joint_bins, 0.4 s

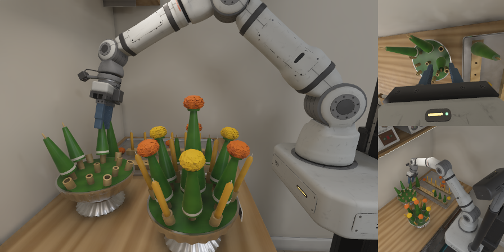R joints 7 42 75 22 60 -18, 727 -11 1004, 12 31 -94, 2 -95 -31, 40. Torso joints 506. Base. Camera 441 547 1156, 3 -96 -26, -100 -4 0

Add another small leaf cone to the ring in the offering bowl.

137 97 173 114 112 107 93 128 128 128 128
